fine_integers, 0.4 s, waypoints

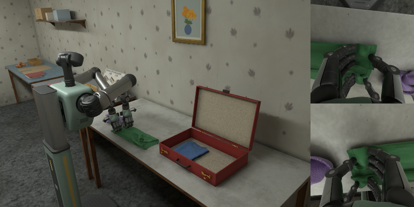R 490 64 23, -6 -5 -100, -1 -100 5, 27, tips 0 -23 145, 23 21 147, 0 21 147, -23 22 147. L 382 68 22, 7 -5 -100, 1 100 -5, 28, tips 0 24 144, 23 -22 147, 0 -22 146, -23 -22 146. Base. Camera -537 -1572 949, 59 72 -36, 76 -65 -6
48964,6357,2286,30947,-112,-935,2653,0,-2328,14515,2303,2106,14703,0,2095,14683,-2303,2192,14706,38182,6790,2170,134,30743,-786,2791,0,2400,14424,2303,-2174,14652,0,-2161,14644,-2303,-2165,14648,0,0,0

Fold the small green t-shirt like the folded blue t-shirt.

48989,5752,1980,30880,-151,-944,1615,0,-1623,14329,2303,1534,14604,0,1580,14584,-2303,1515,14584,38196,6291,1917,122,30759,-887,1382,0,1644,14446,2303,-1504,14655,0,-1484,14657,-2303,-1473,14653,5,-16,4
